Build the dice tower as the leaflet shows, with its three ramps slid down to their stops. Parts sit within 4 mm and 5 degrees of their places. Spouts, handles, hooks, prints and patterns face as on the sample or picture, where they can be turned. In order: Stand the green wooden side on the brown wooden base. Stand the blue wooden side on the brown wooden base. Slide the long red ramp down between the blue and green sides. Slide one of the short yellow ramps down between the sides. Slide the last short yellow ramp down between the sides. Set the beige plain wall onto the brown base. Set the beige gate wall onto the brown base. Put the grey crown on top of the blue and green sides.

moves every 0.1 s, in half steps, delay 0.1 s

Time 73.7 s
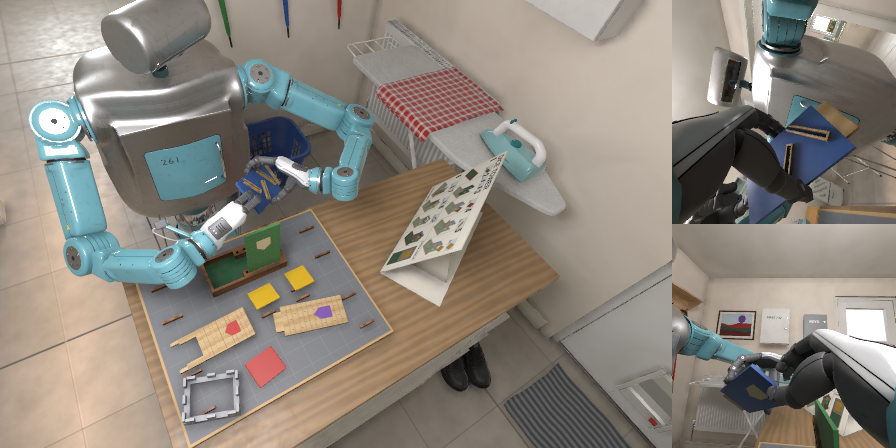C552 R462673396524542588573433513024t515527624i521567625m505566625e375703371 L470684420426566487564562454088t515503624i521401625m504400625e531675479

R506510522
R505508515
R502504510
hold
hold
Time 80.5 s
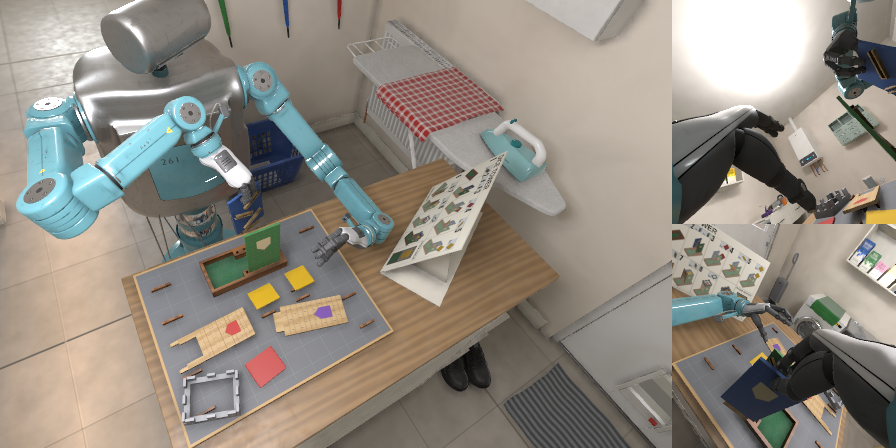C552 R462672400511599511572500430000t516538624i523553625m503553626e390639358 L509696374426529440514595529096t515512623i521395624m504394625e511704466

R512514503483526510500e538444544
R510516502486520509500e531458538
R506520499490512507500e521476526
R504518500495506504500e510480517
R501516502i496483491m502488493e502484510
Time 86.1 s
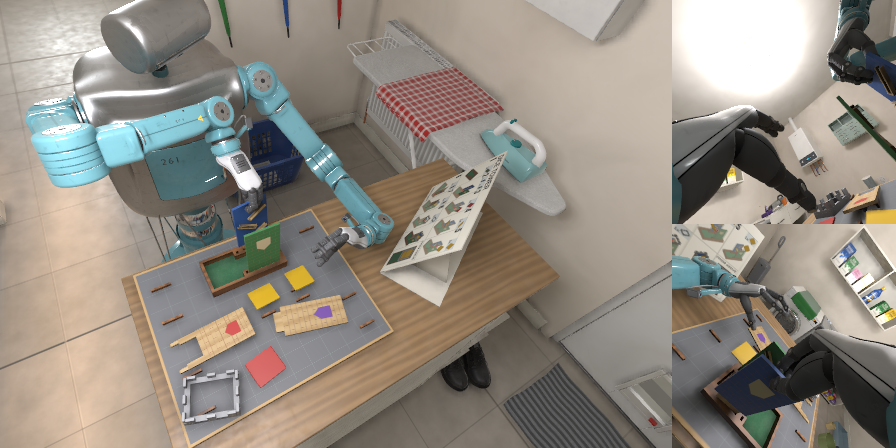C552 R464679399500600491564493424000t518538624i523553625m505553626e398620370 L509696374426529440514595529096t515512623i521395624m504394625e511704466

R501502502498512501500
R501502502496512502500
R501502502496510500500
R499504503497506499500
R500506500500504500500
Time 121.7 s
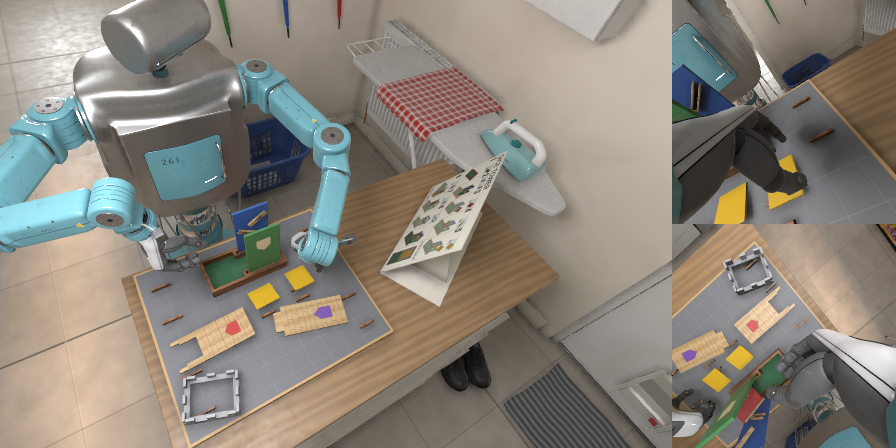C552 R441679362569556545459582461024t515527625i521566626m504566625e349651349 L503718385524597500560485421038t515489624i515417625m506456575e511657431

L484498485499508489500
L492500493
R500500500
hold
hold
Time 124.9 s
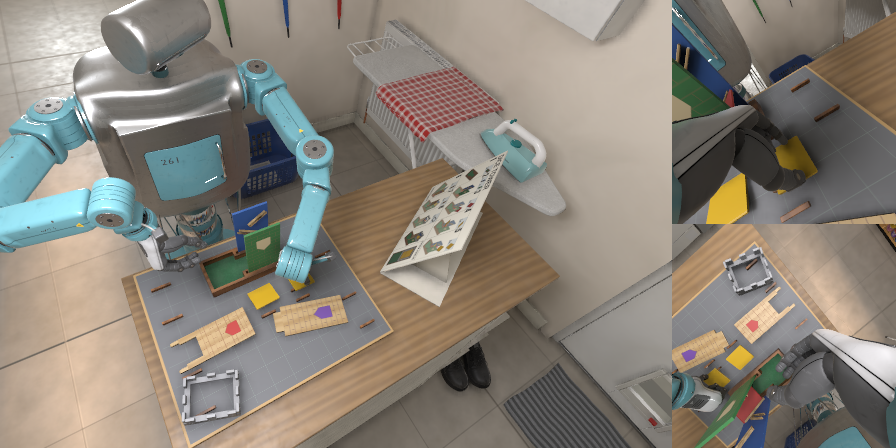C552 R441679362569557545459582460024t515527625i521566626m504566625e349651349 L499727379531595498552482417031t515485624i515422625m506456574e502662424

Lm500500497
Lm500500497
Lt501480496m500500497
hold
Lm500500497
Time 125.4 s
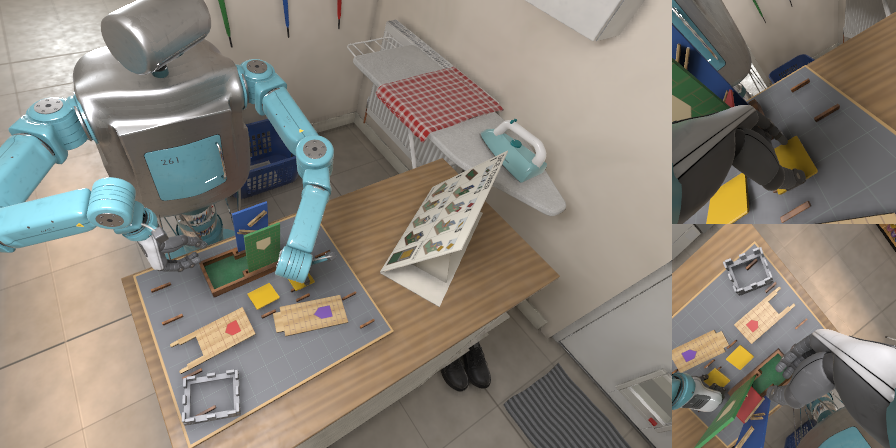C552 R441679362569557545459582460024t515527625i521566626m504566625e349651349 L499727379531595498552482417030t515485625i516423626m506456568e502662424

hold
Lm500500497
Lt501482497i502519497m500500497
L500500500t501483497i502517497
L500496500t501484497i501517497m500499498
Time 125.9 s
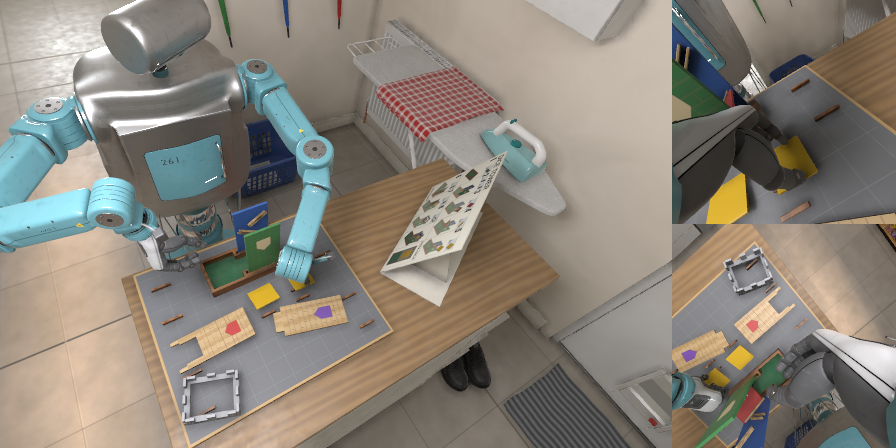C552 R441679362569557545459582460024t515527625i521566626m504566625e349651349 L499727379531595498552482417030t515485625i516423626m506456564e502662424

L500492500i501516497
L500484500t500485497i500515497
L499480503t501485498
L498474501498498501500
L497468495498496501500
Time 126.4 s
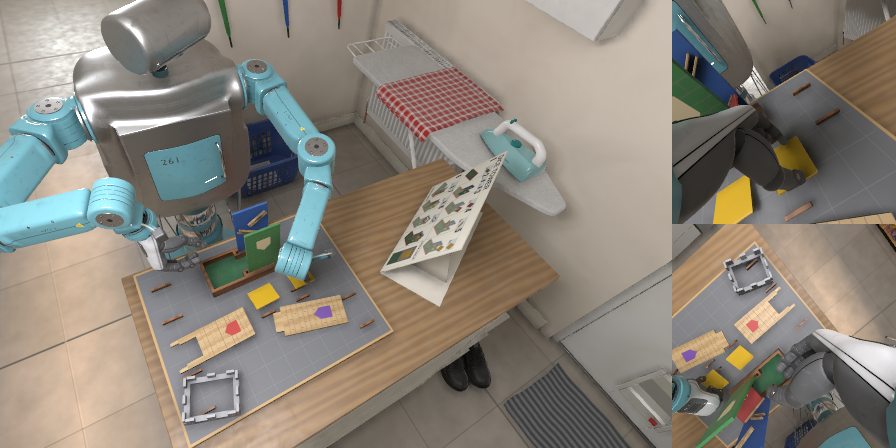C552 R441679362569557545459582460024t515527625i521566626m504566625e349651349 L498723380531595498552482417031t515485624i515423626m506455563e503661425

L492458484495490503500
L486452471490482507500e492470493
L483446459485476509500
L484442452483472510500
L483442449483470510500
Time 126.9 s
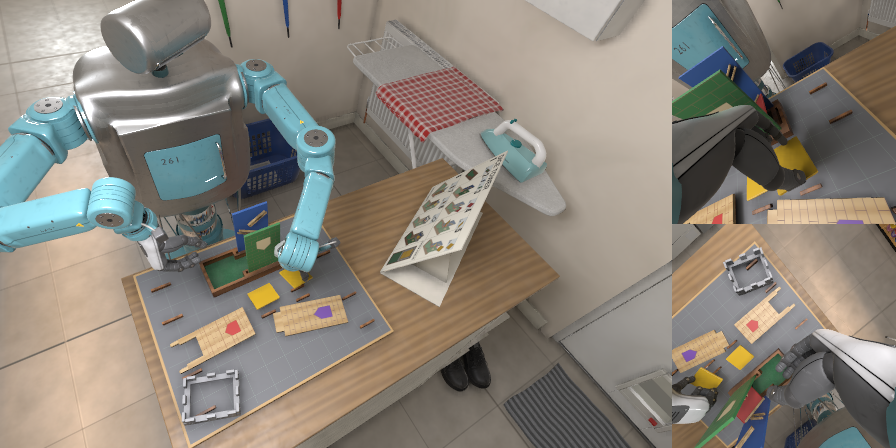C552 R441679362569557545459582460024t515527625i521566626m504566625e349650349 L495711373526596494565478427031t516485625i515423625m506455563e502654424

L480440448481468511500
L481440449480468509500
L481440449481470511500
L480442452481472511500
L477446456483474510500
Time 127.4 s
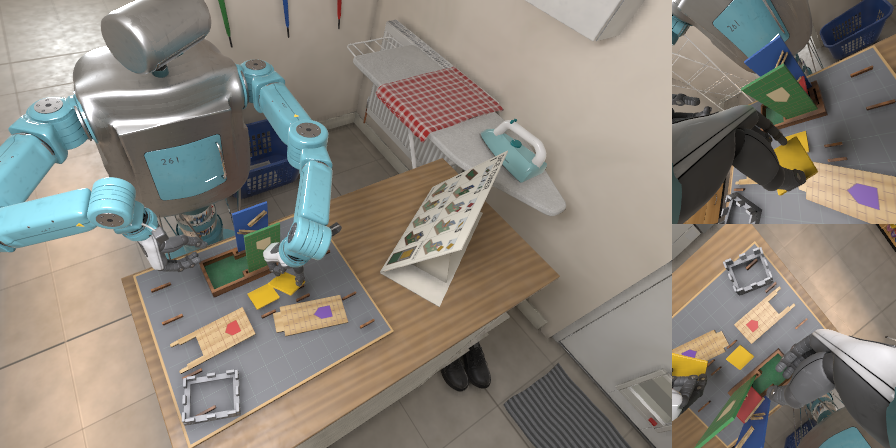C552 R441679362569557545459582460024t515527625i521566626m504566625e349651349 L490695358520597484585475453031t516485625i515423625m506455563e496648420

L470454470485486511500
L460466490488500512500
L452480511493514512500e529496520
L447492527495526513500e531502519
L440498537497534512500
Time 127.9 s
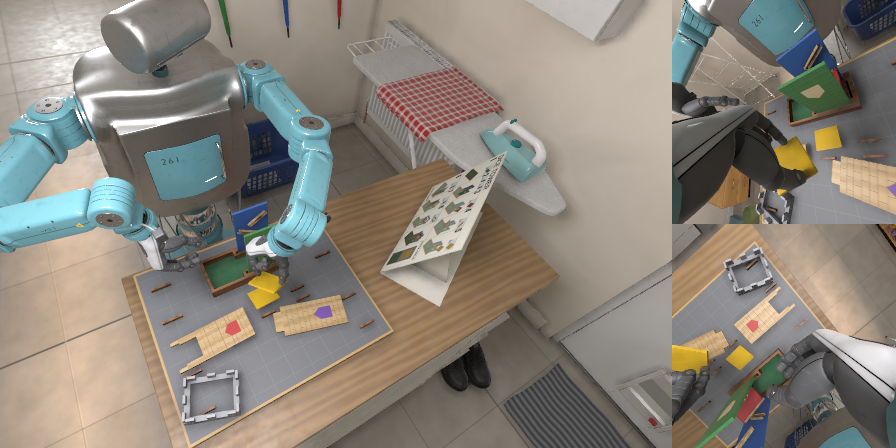C552 R441679362569557545459582460024t515527625i521566626m504566625e349651349 L479685355510596475588480457031t516485625i515423625m506455563e497644421

L439498540498536514500
L438498538498536514500
L438498538498536514500
L440500537498534514500
L445500534497530512500e503508501
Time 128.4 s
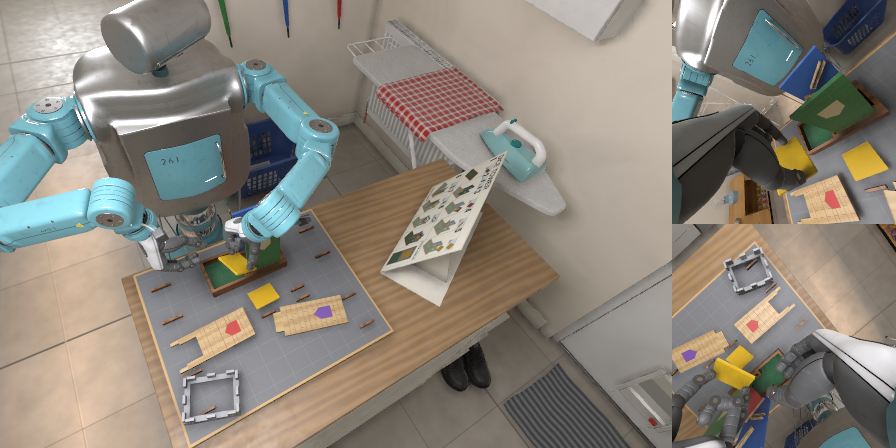C552 R441679362569557545459582460024t515527625i521566626m504566625e349650349 L462685365489595472572488431031t516485625i515423625m506455563e502647424

L455498528498526510500
L469498519499518507500
L481500511500510504500
hold
hold
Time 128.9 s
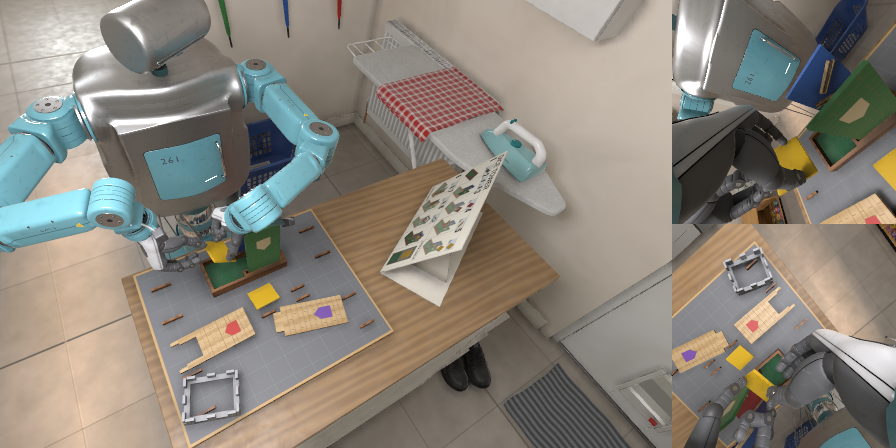C552 R441679362569557545459582460024t515527625i521566626m504566625e349650349 L453684371478594473559491420031t516485625i515423625m506455563e502649424

hold
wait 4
R504502500
R511506504
R517510508
R520514510498498501500
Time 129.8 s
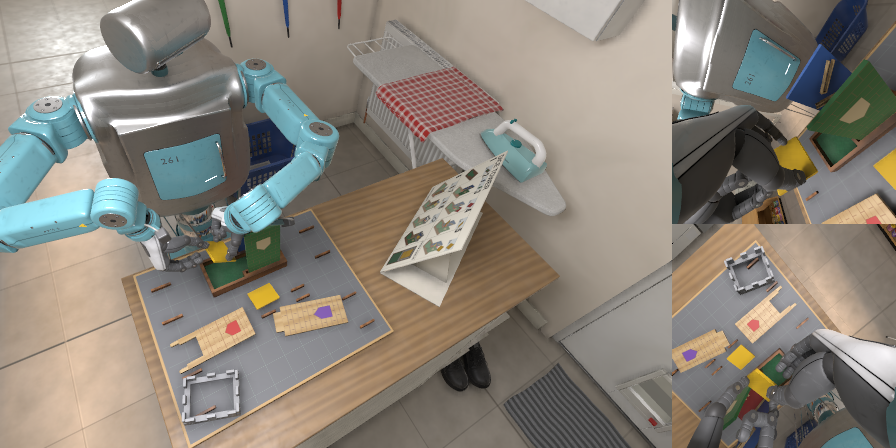C552 R442680362569557545459582460024t515527625i521566626m504566625e350651349 L453684371478594473560491420031t516485625i515423625m506455563e502649424

R521514512
R519514511500500500500
R512510507
R506506504
hold
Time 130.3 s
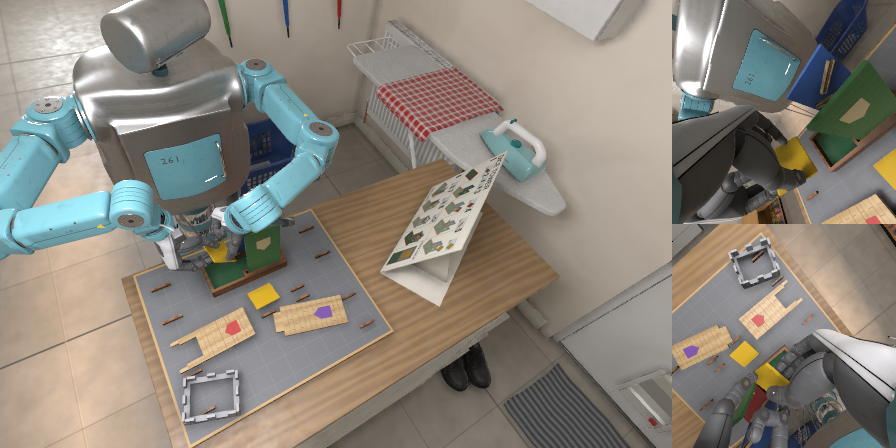C552 R447683365568557546459582460024t515527625i521566626m504566625e355652349 L453684371478594473560491420031t516485625i515423625m506455563e502649424

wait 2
Rt501512500i501493500m500493501
hold
Ri501493500m500492500
Ri500493500m500493499
hold
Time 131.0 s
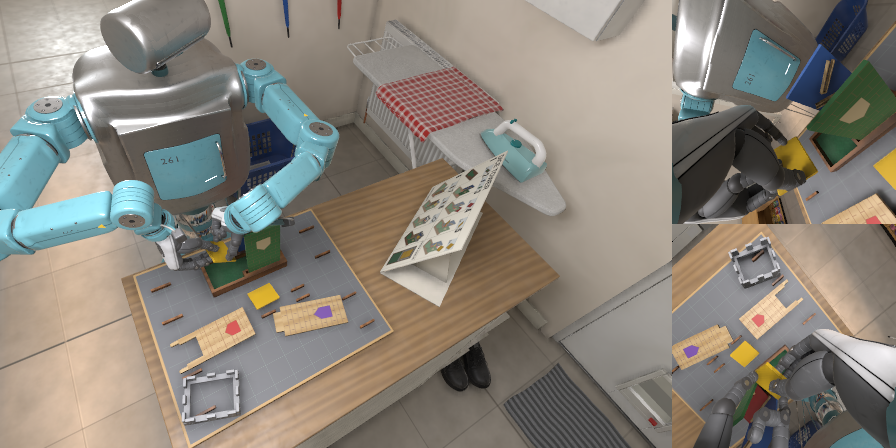C552 R447683365568557546459582460007t516538625i522560626m504560626e355652349 L453684371478594473560491420031t516485625i515423625m506455563e502649424

hold
Rt499502499i499497499m500497499
Rt499503498i499496498m500495498
Rt498504498i499495498m500494498
Rt498506497i499495498m500494497
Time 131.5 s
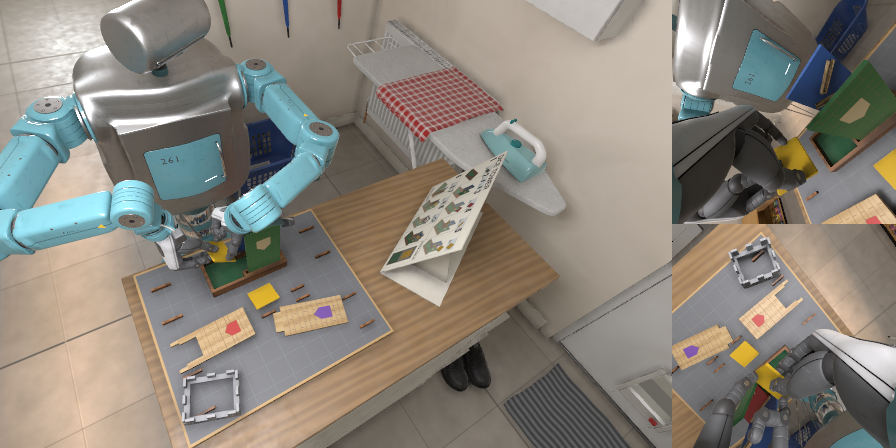C552 R447683365568557546459582460002t516538625i521555626m504555626e355652349 L453684371478594473559491420031t516485625i515423625m506455563e502649424

Rt499508497
Rt499511497i500496499m500496497
Ri501497499m500497497
Rt500513497i502497500m500498498
Rt500514497
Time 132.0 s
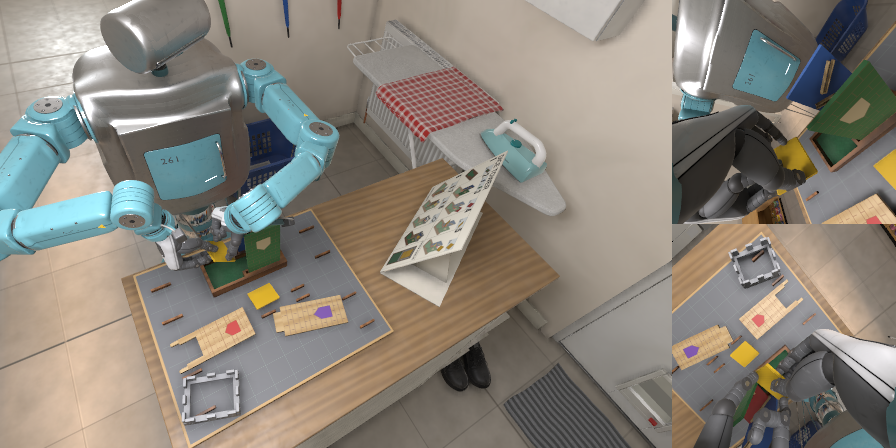C552 R447683365568557546459582460001t515538624i521554625m504554625e355652349 L453684371478594473559491420031t515485625i515423625m506455563e502649424

Rm501497499
Rt499513496i499494497m501495499
Rt499511496i498496498m501494499
hold
hold
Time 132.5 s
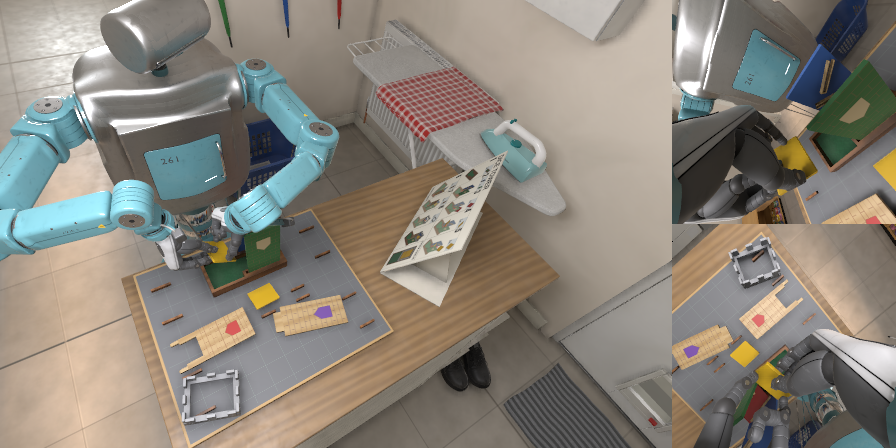C552 R447683365568557546459582460000t515541625i522556626m504556626e355652349 L453684371478594474560491420031t516485625i515423625m506455563e502649424

hold
hold
Rt497498499i499496499m500497498
Rt497497498i499494498m499496496
Rt497495498i499493497m499495496
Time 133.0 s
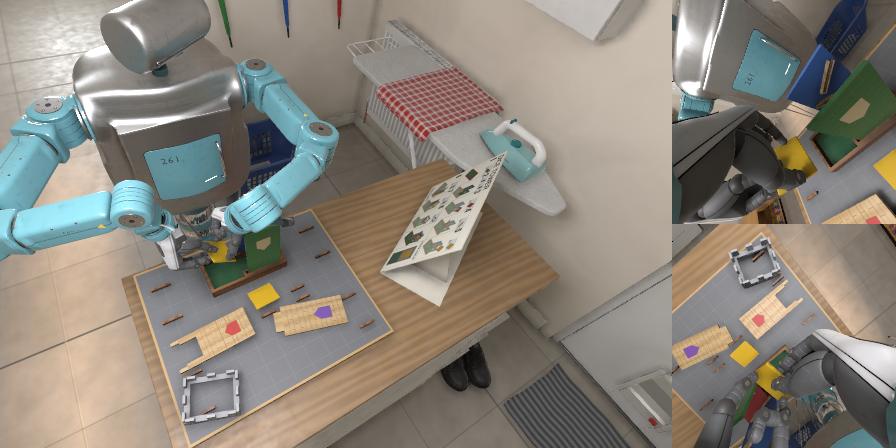C552 R447683365568557546459582460002t514539625i521556626m504555626e355652349 L453684371478594474559491420031t516485625i515423625m506455563e502649424

Rt498499497i500493497m500495496
Rt499504498m500497499
Rt501510499i501498499m501499501
hold
hold
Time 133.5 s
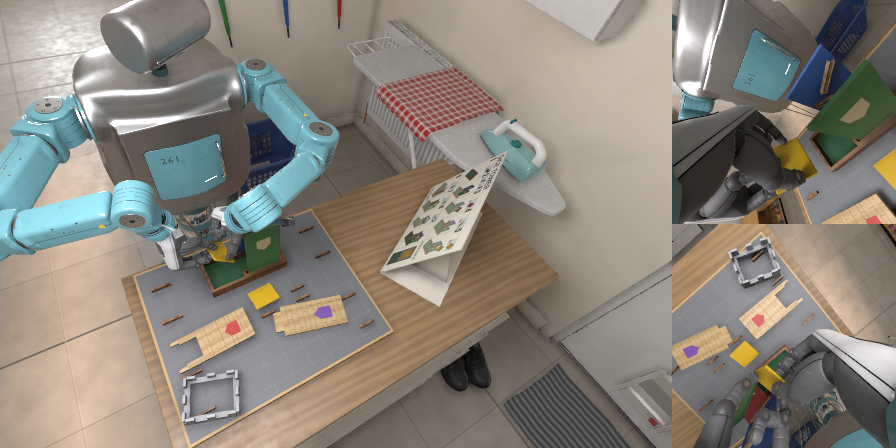C552 R447684365568557546459582460002t513536624i522553624m504553624e355652349 L453684371478594473559491420031t515485625i515423625m506455563e502649424

Ri499502502m500503502
Ri498501501m500503502
Ri497501501m500503502
Ri498498499
Ri499497498m500497498
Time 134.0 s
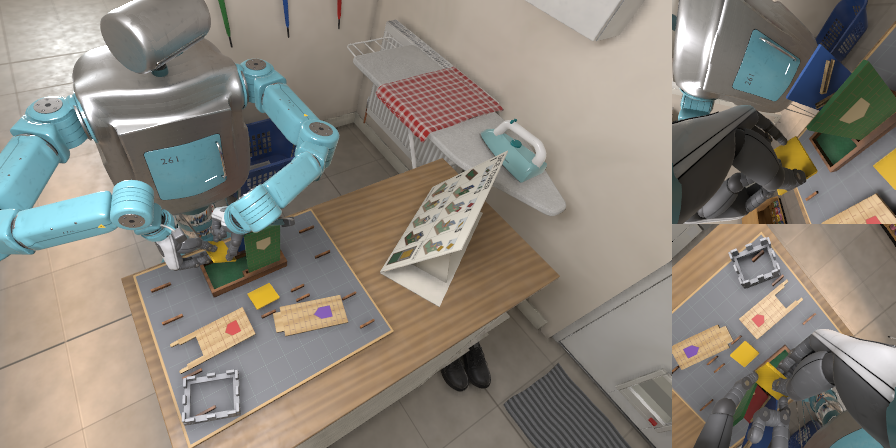C552 R447683365568557546459582460002t513540624i520557627m504557627e355652349 L453684371478594473559491420031t516485625i515423625m506455563e502649424

Ri501498499m500494497 Lt500490499i501510499m500501502
Lt499500500i501500500m500500506
Rm500497499 Lt499506500i500492500m500503509
Rm500496498 Lt499508500i500491500m500501508
Rm500495497 Li500490500m500500506
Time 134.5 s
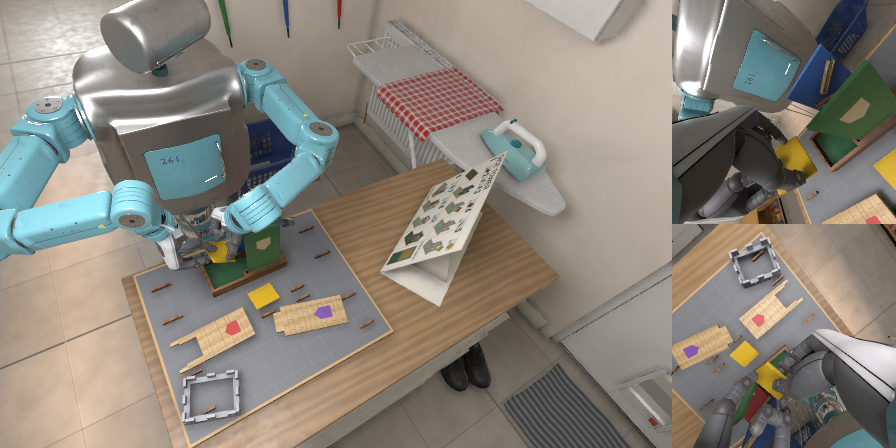C552 R447683365568557546459582460002t513540624i520557626m504556626e355652349 L453684371478594473559491420034t515487625i515419626m506457570e502649424

Rm500493496 Lt500504500i500496500
Rm501492496 Li500499500
Ri500497499m501492496 Lt501500500i500501500
hold
L501498502
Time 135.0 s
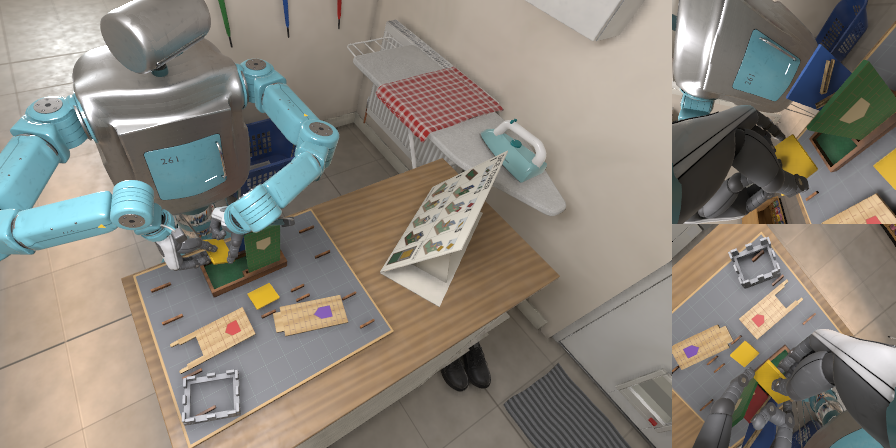C552 R447683365568557546459582460001t514539624i520557626m504553625e355652349 L453684371478594473560491420043t515493625i515413626m506456574e502649424

L504492503
R501500502 L508486507
R500506513499502503500 L512478512501500502500
R499512527498504505500 L516472515504498505500
R501520544497506508500 L519470517507494510500
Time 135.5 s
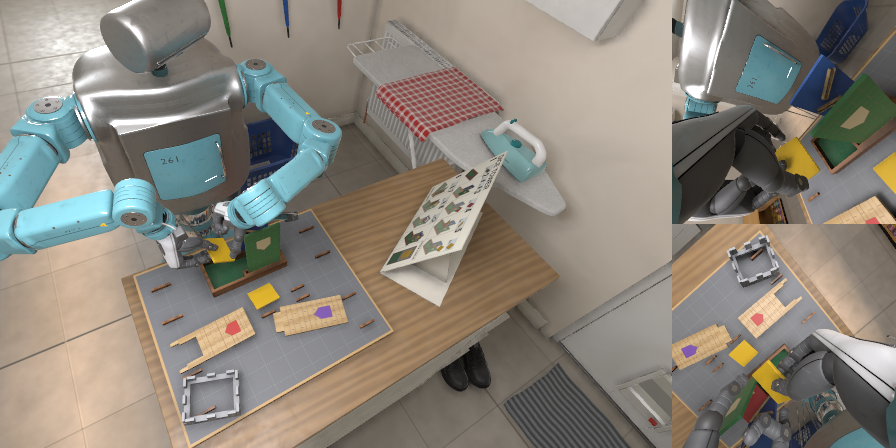C552 R447684367568558545457581460001t514539624i520557626m504553625e355652349 L455681372477594474560492420043t515492625i515414626m506456574e503648425

R503526554496508511500e529492500 L523470520511490515500
R506528550497508508500 L524470524516486519500
R509522538498504505500 L527470525519482522500e529506524
R509514520499502503500 L527470525520482524500e531504528
R509510509 L527470525521482526500
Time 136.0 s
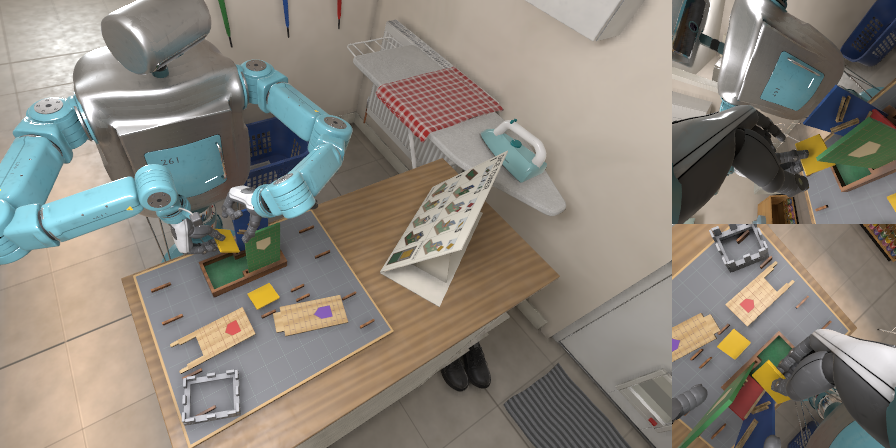C552 R448691378566563539450577460001t514539624i520557626m504553625e362651349 L460672379465592482569512428043t515492625i515414626m506456574e510649430

L527470525521482526500
L527470525518482525500
L525470526518482525500
L525472526520482524500
L524474524520484524500
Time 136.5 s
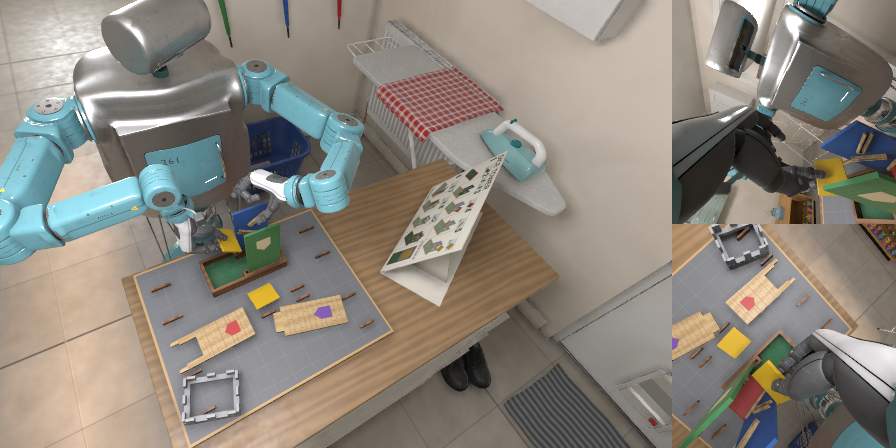C552 R449691379567564539450577460001t514539624i520557626m504553625e363652349 L467664386447584491573540445043t515492625i515414626m506456574e518653438

L523478520516486521500
L516484515511490515500
L510490511507494510500
L504494505
hold
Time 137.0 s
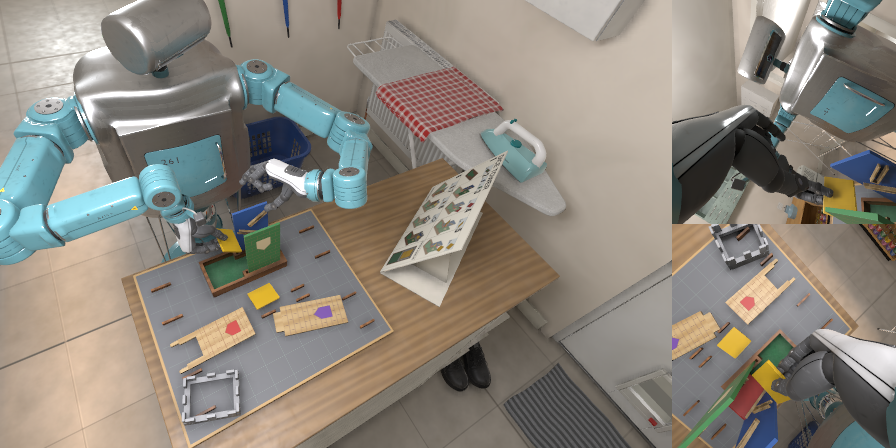C552 R449691379567564539450577460001t514539624i520557626m504553625e363652349 L471659390436577494571556458043t515492625i515414626m506456574e522656445

L500500500500500500500
hold
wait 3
R500500500499500498500
R501500502498500496500e491482500
R500500504497498493500e484434503
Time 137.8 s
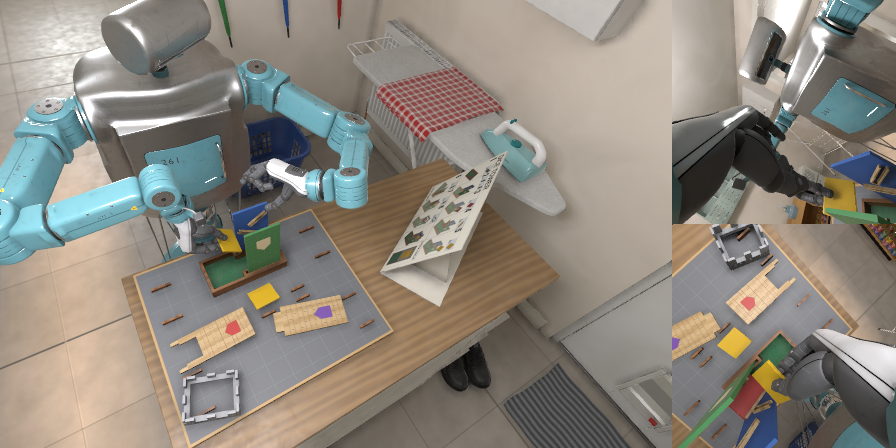C552 R449692379567563539450577460001t514539624i520557626m504553625e363652349 L471659390436576494571556458043t515492625i515414626m506456574e523657445

R499500503495498489500e474390510
R499502503494498487500e481370525 Le500500500
R497502499494498487500e491370537
R498504501495498489500e503384545
R500504500496500491500e512408545
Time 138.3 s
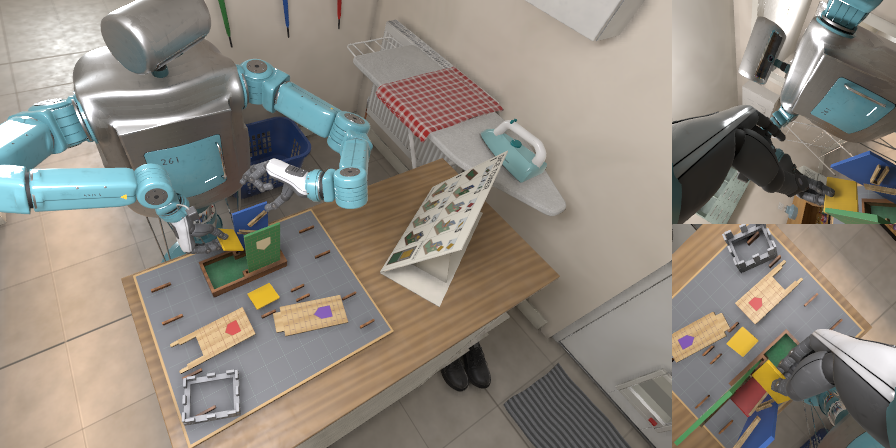C552 R449692379573558537460580455001t514539624i520557626m504553625e359626353 L471659390436576494571557458043t515492625i515414626m506456574e523656445

R504504500e521438536
R505506502e521462526
R505504502500500500500e516480515
R503504501e511490508
hold
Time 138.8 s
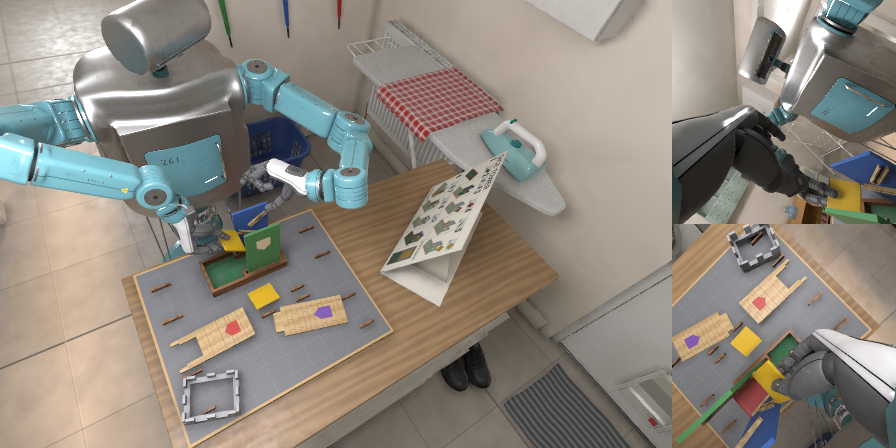C552 R450693380575556537462581455001t514539624i520557626m504553624e363610362 L471659390436576494571556458043t515492625i515414626m506456574e523657445

hold
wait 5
R501500502
hold
R503500501501500497500e505492506
R504502500e509488509
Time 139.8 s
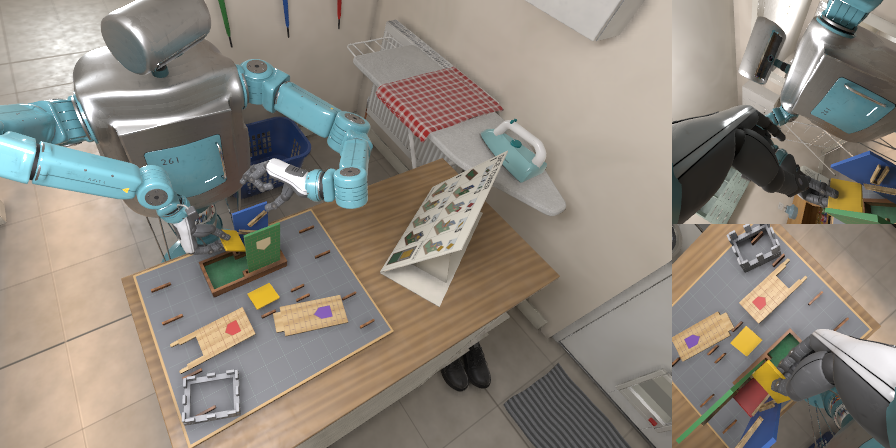C552 R451693380575556537462581455001t514539624i520557626m504553624e364610362 L471659390436576494571556458043t515492625i515414626m506456574e523656446

R506504504e514488511
R506506504e518488514
R509506505e520486515
R509506505e519488513
R506506504e516492510
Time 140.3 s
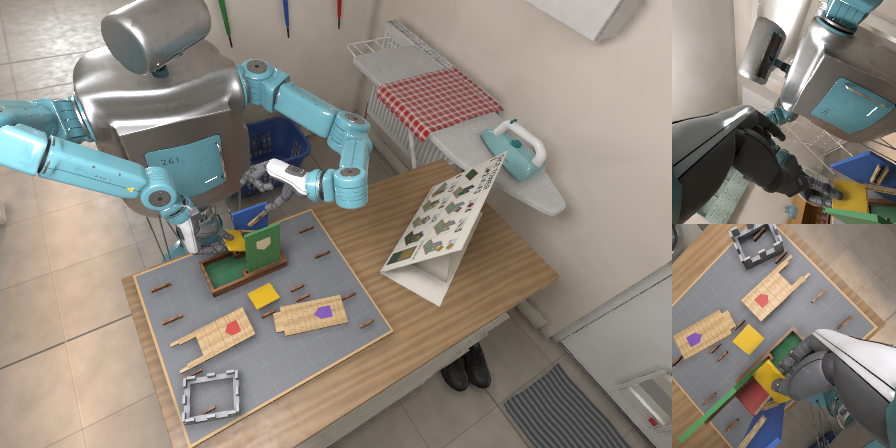C552 R453694381575555537463581455001t514539624i520557626m504553624e368606365 L471659390436576494571556458043t515492625i515414626m506456574e523656445

R504504503
hold
hold
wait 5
R501502502
R504504503e511494508
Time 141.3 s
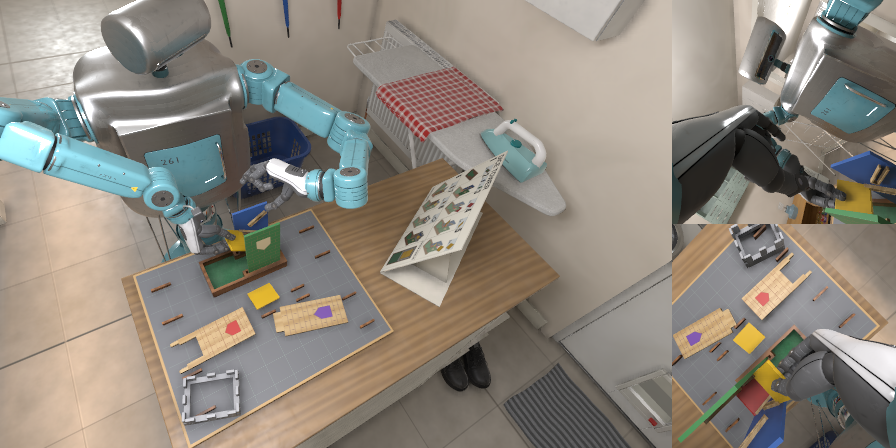C552 R453695381575555537463581455001t514539624i520557626m504553624e370605367 L471659390436576494571556458043t515492625i515414626m506456574e523656446

R509508505e521486517
R514510507e533486522
R518514509e539486526
R519516511e542488529
R521516512e542492529
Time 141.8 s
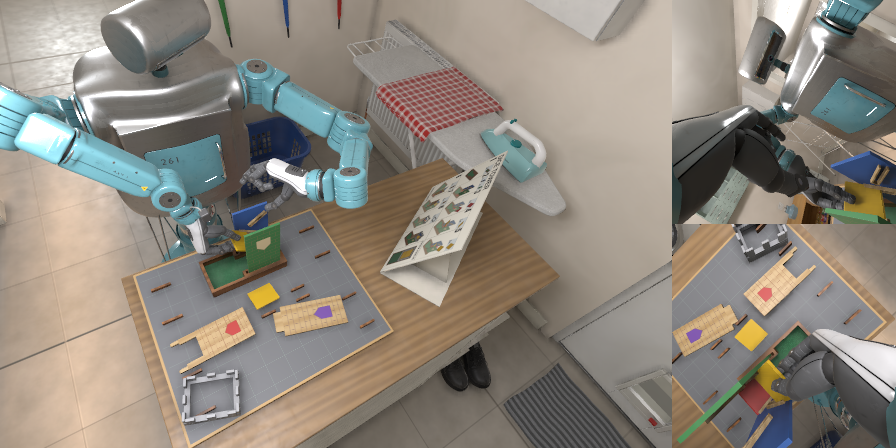C552 R457698383575555537463581455001t514539624i520557626m504553624e377603371 L471659390436576494571556458043t515492625i515414626m506456574e523656446

R521516512e541496525
R516514510
R512512507
R509508505
R506504504
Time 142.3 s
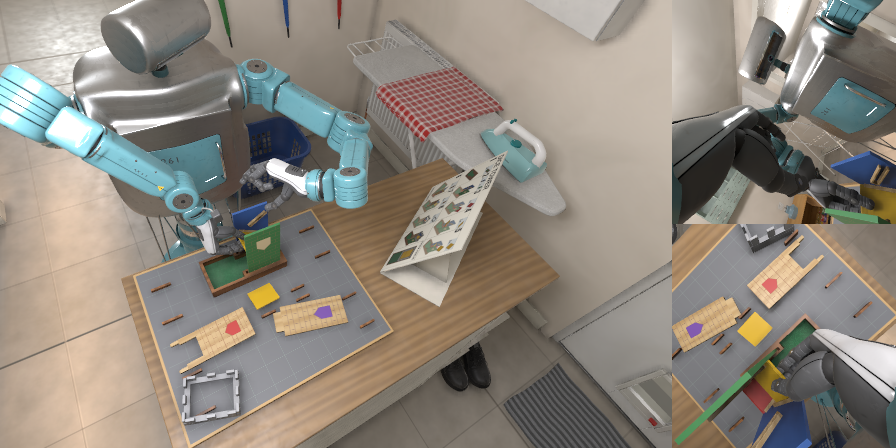C552 R461701386575555537463581455001t514539624i520557626m504553624e386602377 L471659390436576494571556458043t515492625i515414626m506456574e523656446

hold
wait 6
Li500499500m500500501
Lt500505500i501494500m499499511
Lt500512500i503490500m498489532
Lt500517499i505484499m498459547
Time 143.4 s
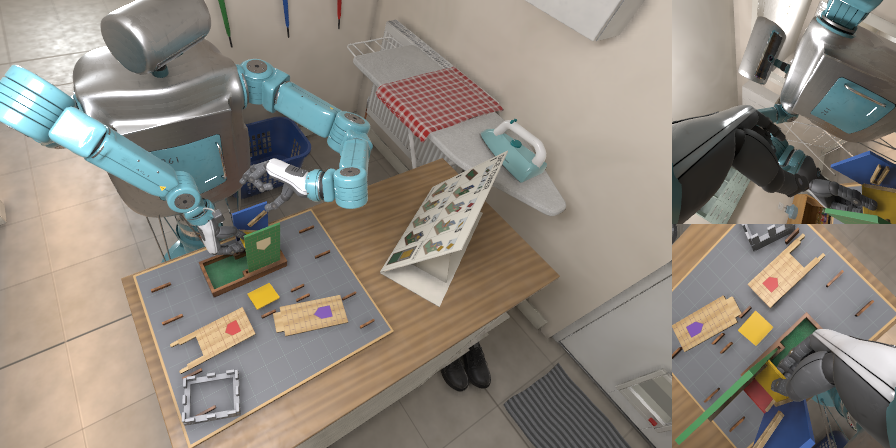C552 R461702386575555537463581455001t514539624i520556626m504553624e387602377 L471659390436576494571556458044t515493625i515412626m506457577e523656446

Lt500515498i505489499m499446539
Li503493499m500454519
Li502496499m500475503
Lm500486500
Lt500501500
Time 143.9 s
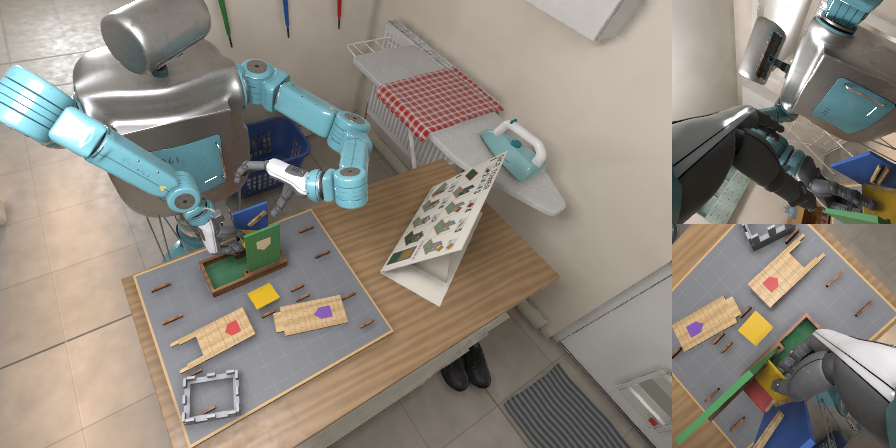C552 R461702386575555537463581455001t514539624i520556626m504553624e387602377 L471659390436576494571556458096t515511623i521396625m504402625e523656446

Li500499500
hold
hold
Rt500503499i500499499m500501500 L509502505499496503500t500495501i500510501m500505499e504514509
Rt501500500i500499500m500499500 L522506510501492506500t500489501i500512501m500511499e509526520
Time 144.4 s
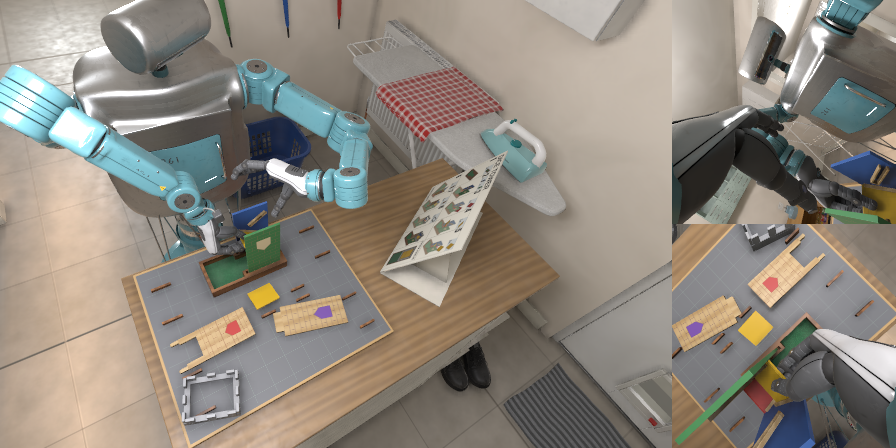C552 R461702386575555537463581455001t514539624i520556626m504553624e387602377 L471659390436576494571556458096t515512623i521394624m504394626e523656446

R500500500t500499500i500501500m500501500 L543514517499486512500t500488501i500512501m500511500e519536540
R496498497t500498500i500502500m500501500 L560520525499480516500t500487500i500511500m500513500e525546557
R491492495t499498500i500503500m500502500 L572522530499474521500t500487500i500512500m500513500e524552570
R485486492t500497500i500503500m500503500 L574522531499472522500t500487500i500511500m500512500e519550573
R477482484497498499500t500492500i500508500m500509500 L563518530503476521500t500487500i500511500m500512500e511544561
